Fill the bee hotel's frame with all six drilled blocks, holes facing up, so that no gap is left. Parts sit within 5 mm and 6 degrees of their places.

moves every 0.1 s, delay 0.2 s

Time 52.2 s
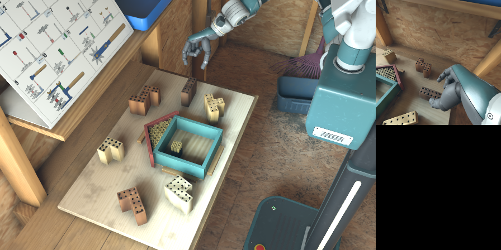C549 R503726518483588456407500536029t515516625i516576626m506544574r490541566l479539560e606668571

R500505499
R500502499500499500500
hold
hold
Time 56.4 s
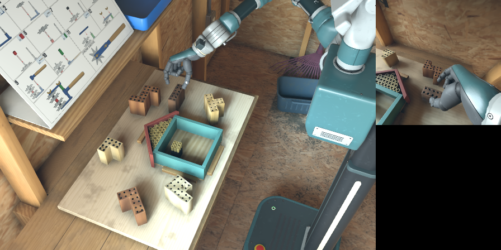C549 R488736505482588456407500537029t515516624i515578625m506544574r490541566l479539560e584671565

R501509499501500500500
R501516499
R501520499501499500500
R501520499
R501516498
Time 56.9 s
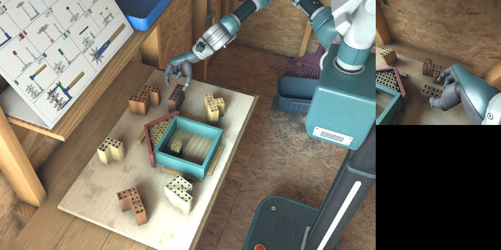C549 R488740505483588457407500537029t515516624i515578625m506544574r490541566l479539560e583673565

R501509498
R501504498
hold
R500500499
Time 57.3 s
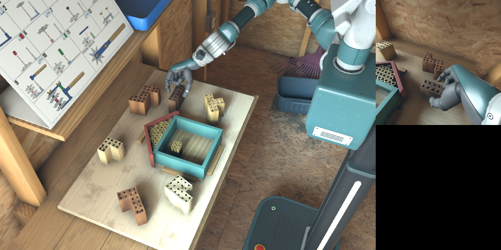C549 R488747505483589457407500536029t515516624i515578625m506544574r490541566l479539560e582677565

hold
hold
Rt500503500i500498500
Rt500505500i500495500
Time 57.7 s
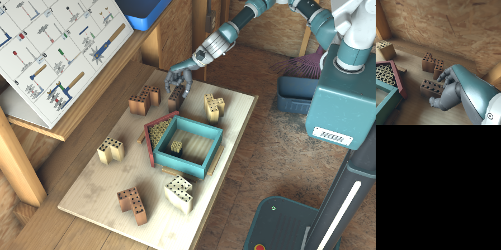C549 R488747505483589457407500536029t515516624i515578625m506544574r490541566l479539560e582678565

hold
Rt500504500i500495500
Rt500504500i500496500
Rt500504500i500496500
Rt500504500i500496500
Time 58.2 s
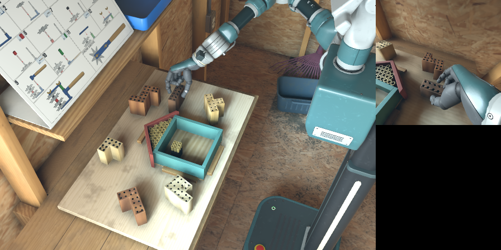C549 R488747505483589457407500536022t515521624i515573625m506544574r490541566l479539560e582678565

Rt500504500i500496500
Rt500505500i500496500
Rt500502500i500495500
Rt500505499i500495499
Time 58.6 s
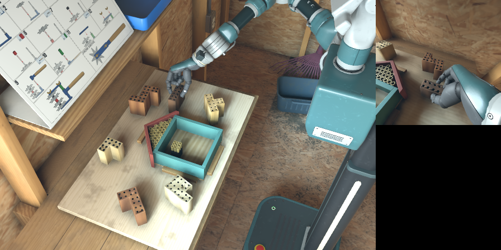C549 R488747505483589457407500536016t516525625i515569625m506544574r490541566l479539560e582678565

Rt501517495i502484495m500500497r500500497l500500498
Rt502528490i504474490l501500497
Rt503531488i505472488m500500497r500500497
Rt503531488i505471488m500500497r500500497l501501497
R501498498m500500497r500500497
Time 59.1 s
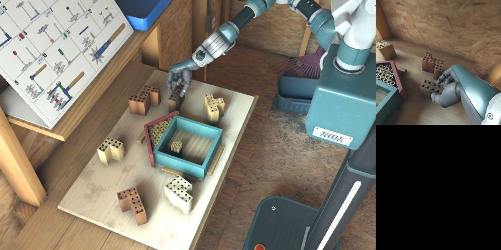C549 R488747505483589457407500536012t515528624i515566625m506544572r490541564l479539558e582678565

R501495498m500500497l501500498
R501489499m500500497r500500497l500500498
R501482499e501486498
R501472497m500500497r500501497l500500498
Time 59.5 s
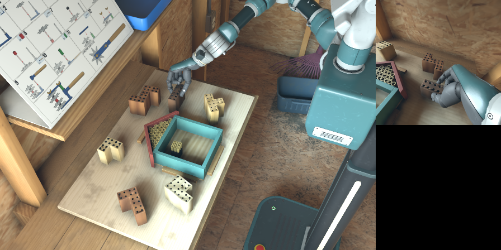C549 R488746505483589457407500536011t515528624i515566625m506544568r490540561l479540555e582677565

R502464493
R505461486m500500497r500501498l500501498
R509463479
R513470468500501500500
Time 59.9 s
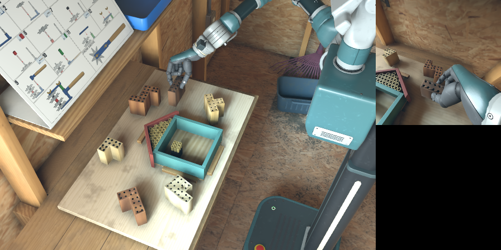C549 R489734504483589457407500536011t515528624i515566625m506544565r490541558l479540553e584670565

R517478459m500501499r500501499l500501499e490484490
R519488452e483486486
R521494448
R522498446
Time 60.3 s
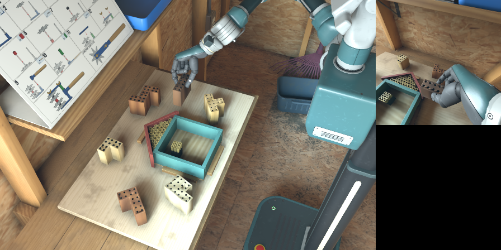C549 R494722490482589457407499537012t515528624i515566625m506545563r490542556l478541551e582663562

R522499446500501500500
R521500447
R521500449
R519501453e471492467
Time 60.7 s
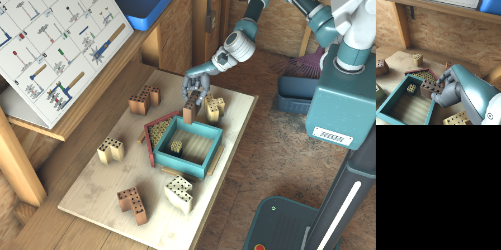C549 R503722468482589457408500538012t515528624i515566625m506545563r490542556l478541551e571659554

R517502459
R513504469
R509505478
R506505487
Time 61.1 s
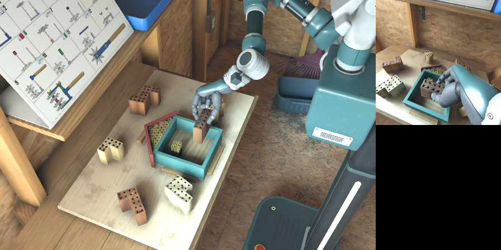C549 R511723450482589457408500538012t515528624i515566625m506545563r490542556l478541551e558656540

R503504493500501500500
hold
R501501498500500500500
hold
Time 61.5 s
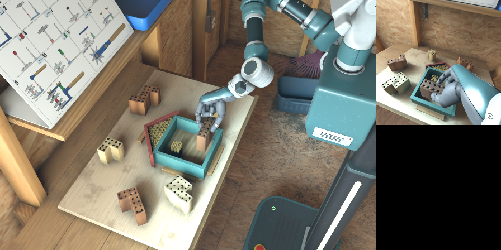C549 R512725445482589457408500539012t515528624i515566625m506545563r490542556l478541551e553657534

hold
hold
R500505499
R499511500
R499516500501499500500
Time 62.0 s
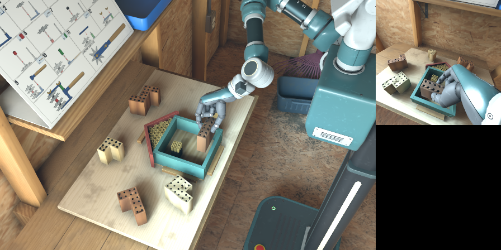C549 R513725445482589457408500539012t515528624i515566625m506545563r490542556l478541551e553657534

R499517499
R501517499
R502518499500500501500
R503523498
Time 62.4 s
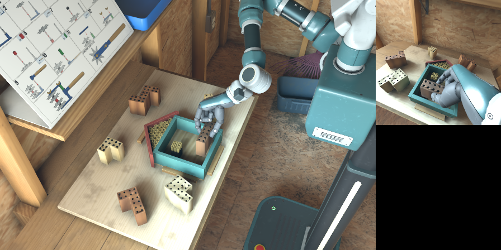C549 R512732445482589458407500538012t515528624i515566625m506545563r490542556l478541551e551661534

R503526497
R502524498
R501518499e496510498
R501510499
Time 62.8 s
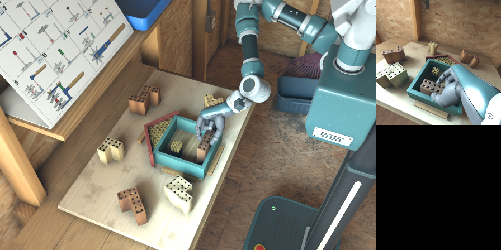C549 R513741445482589457407499538012t515528624i515566625m506545563r490542556l478541551e548668533

R501504498
R501503498
hold
hold
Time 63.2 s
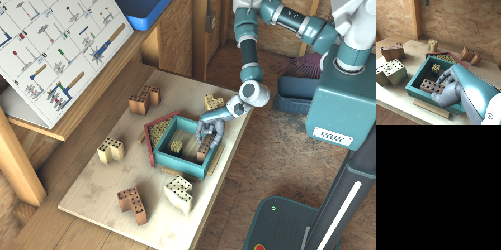C549 R513745445481589457407499538012t516529624i515566625m506545563r490542556l478541551e547671532

Rt500516495i502484495
Rt499500500i500499500
Rt500499500i500501500
Rt500498500i500501500
Rt500497500i501500499
Rt500496500i501501499
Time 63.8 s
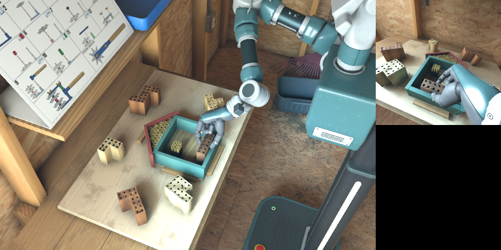C549 R513745445482589457407499538013t516529624i514569626m506545563r490542556l478541551e547671532

Rt499488501i500507500m500499504r500500503l500500502
Rt499480500i500515500m500500506r500499504l500499503
Rt498472500i500517500m500500506r500497505l501498506
Rt497468498i500516500m500500506r500499505
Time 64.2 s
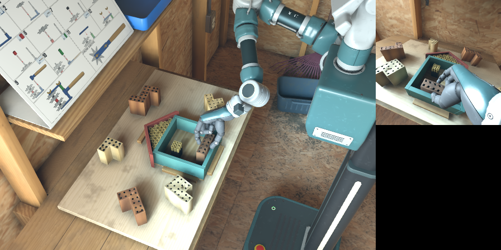C549 R513745445482589457407499538016t517527623i515572625m506545564r490542557l478541551e547671532

Rt499487500i500508500m500499505r500499504l500500503
Rt500500501m500499504r500501503l500500502
Rt500507501r500500502l500500502
Rr500500502
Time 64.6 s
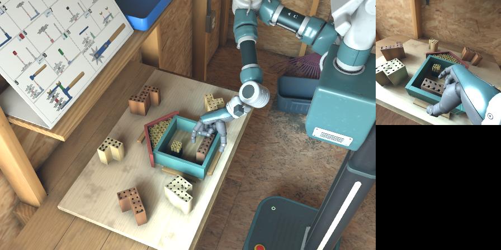C549 R513746445482589457407499538058t515495623i515591625m506544572r490540563l479540557e547672532

Rm500500501
hold
R500496499
R500491499
R500481498
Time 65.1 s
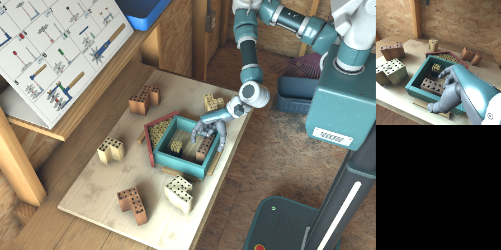C549 R513746445482589457407499538050t515502624i515591625m506543574r490540566l478540559e547672532

R500470496501498500500
R497468492502494499500
R493477485502488499500
R489488480503483499500
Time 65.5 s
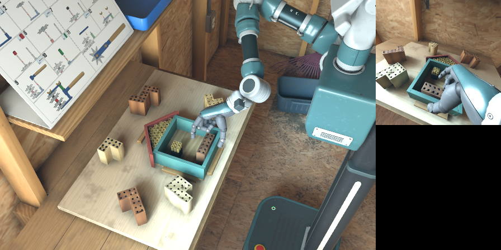C549 R513738445482589458407499537050t515502624i515591625m506543574r490540566l478540559e549666533

R488495478503482499500
R488498477503482499500
R489500477504482500500e495493487
R489500478504482500500e495492485
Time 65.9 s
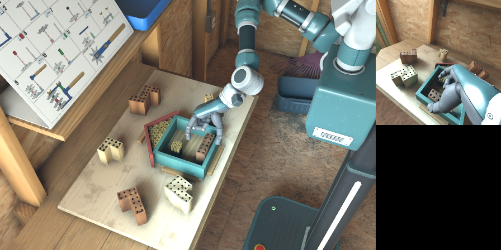C549 R509731438492591459401499517050t515502624i515591625m506543574r490540566l478540559e550660531

R490500478503482500500e495493485
R489500478503482500500
R489499478504482501500
R490499478503482501500
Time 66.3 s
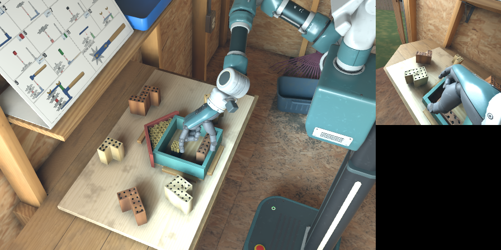C549 R505732429504593463400500490050t515502624i515591625m506543574r490540566l478540559e547657525

R490499478503482501500e492503482
R489500478503481502500e490513486
R489500478503481502500e487524488
R490500478503482502500e486531489
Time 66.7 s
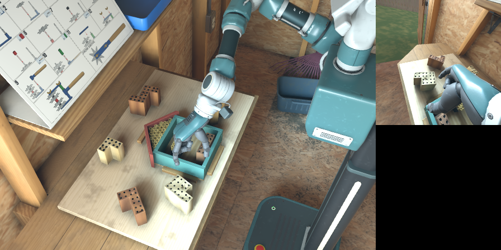C549 R500731420512594469407500464050t515502624i515591625m506543574r490540566l478540559e545656517

R491500478503482502500e487535489
R492501479503482502500e488537487
R492502481503484502500e490537486
R494507485502488502500e492533486
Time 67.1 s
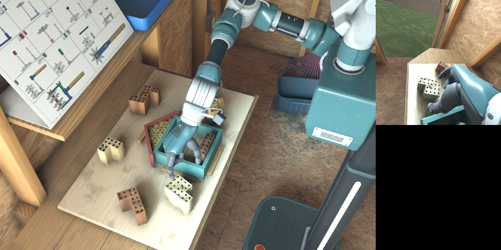C549 R495731411517596477419500441050t515502624i515591625m506543574r490540566l478540559e539667512

R497514491501492502500e495530491
R499514497e498525498
R501508499e499520500
R501502500e500512502
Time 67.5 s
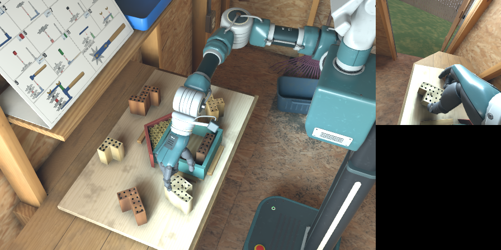C549 R492734405518597483432500427050t515502624i515591625m506543574r490540566l478540559e536681506

hold
hold
hold
hold
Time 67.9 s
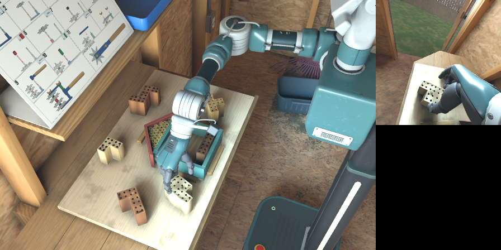C549 R492736405518597483432500427050t515502624i515591625m506543574r490540566l478540559e535686506

hold
hold
hold
R502500501
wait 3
R501503500
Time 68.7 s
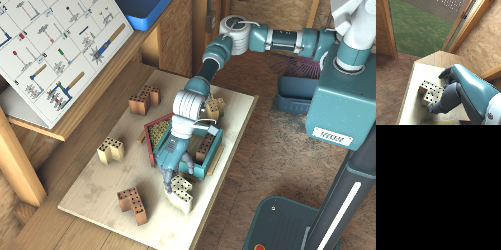C549 R492737405518597483432500427050t515502624i515591625m506543574r490540566l478540559e535686507

R502508500
R502515500
R502519500e500517499
R501519501e501520501
R501515500e501518500
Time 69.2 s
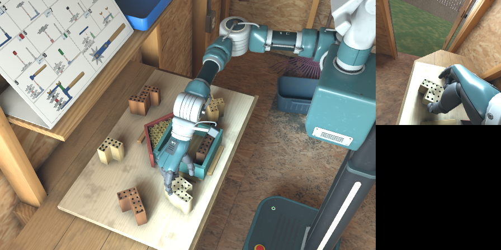C549 R493740405518597483432500427050t515502624i515591625m506543574r490540566l478540559e536688507

R501508500e501512500
R502503500
R501501500
hold
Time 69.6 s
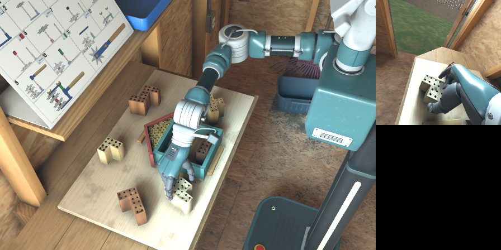C549 R493746405518597483432500427050t515502624i515591625m506543574r490540566l478540559e536695507

hold
hold
Rt500506500i500494500
hold
Rt500506500i500494500
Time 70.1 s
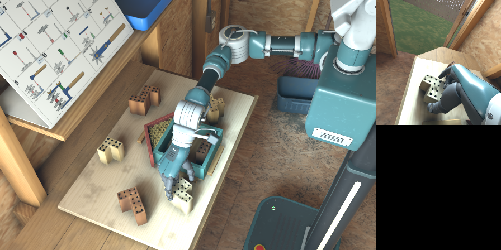C549 R493747406518597483432500427050t515502624i515591625m506543574r490540566l478540559e536695507

Rt500505500i500494500
Rt500505500i500494500
Rt500505500i500499500
Rt501500500i500499500
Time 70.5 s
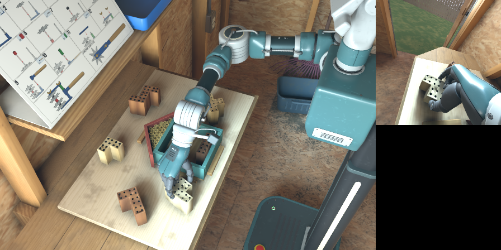C549 R493747405517597483432500427039t515510624i515583625m506543574r490540566l478540559e536695507

Rt501511499i501488499m500500498r500500499
Rt501523497i502475496m500500497r500500497l501500498
Rt502532494i503468493m500500497
R501498500m500500497r500500497l501500497
R501497500t502533493i504468492m500500497r500500497
R501492500m500500497l500500498
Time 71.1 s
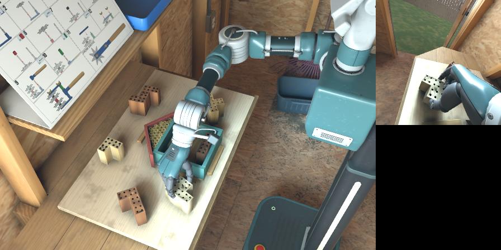C549 R493747405517597483432500427035t515512624i515580625m506544572r491540563l479540557e536695507

R502486499m500500497r499500497l500500498
R501477500
R501467501m500500497r500501497l500501498
R501460502500503500500
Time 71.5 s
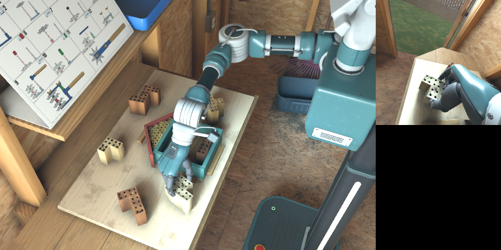C549 R493744405518597483432500427034t514512624i515580625m507544568r490540560l479540555e536694507

R502458504500506500500m500500497r500501498l500501498
R502463506500509500500
R502472509500513500500
R502482512500516500500m500501499r500501499l500501499
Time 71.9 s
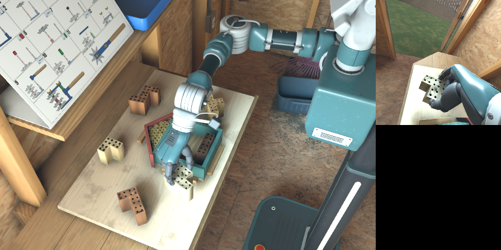C549 R493729406517597483429500430034t514512624i515580625m507544565r490541558l479541553e536685508

R502490514500518500500
R503495514500519500500
R503498514500520500500m500501499r499501499
R503499513500520500500
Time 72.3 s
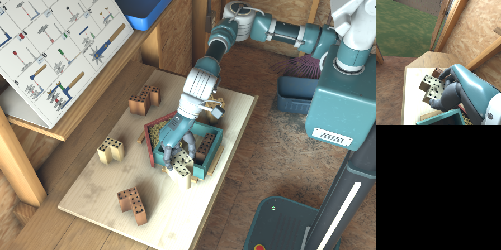C549 R493720411513597479415500447035t514512624i515580625m507544563r490542556l478542551e538676513

R503499513500520500500
R502499514501520500500
R502500514501519500500
R503500513500519500500
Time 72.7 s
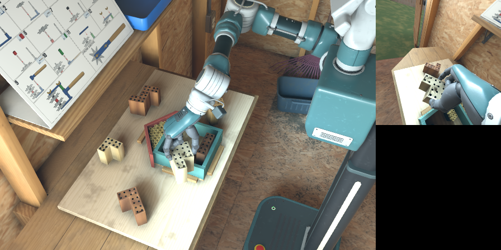C549 R494720417506597476404500473035t514512624i515580625m506545562r490542556l478542551e539671516

R503499513500520500500
R503499513500520500500
R503499513501519500500
R503499513501519500500
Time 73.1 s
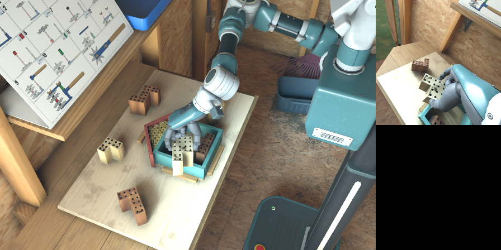C549 R494720423500597475400500502035t514512624i515580625m506545562r490542556l478542551e540668516

R502499513500519500500
R503500512500520500500
R503500513501520500500
R503499513501519500500
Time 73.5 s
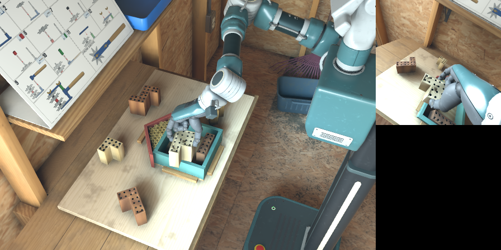C549 R495720429493597477405500530035t514512624i515580625m506545562r490542556l478542551e540665514

R502499513500519500500
R502499512500520500500
R503499513501520500500
R503499513501519500500
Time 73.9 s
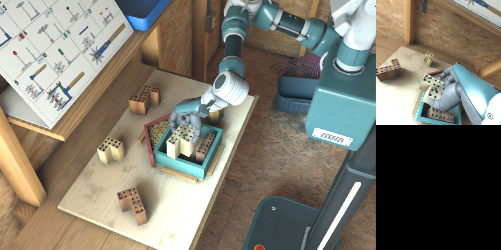C549 R495720435487597480417500556035t514512624i515580625m506545562r490542556l478542551e540663511

R503499512500519500500
R502499512500519500500
R502499513500520500500e497505494
R502500513501520500500
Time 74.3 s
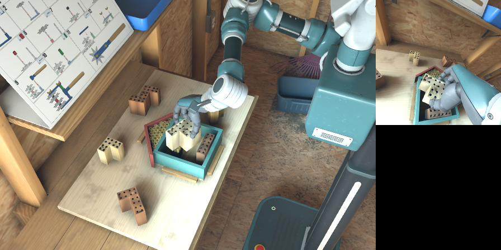C549 R496720440482597484436500577035t514512624i515580625m506545562r490542556l478542551e540662508

R503500513501519500500
R503499512500519500500
R502499513500520500500e501494496
R502499513500520500500e502489493
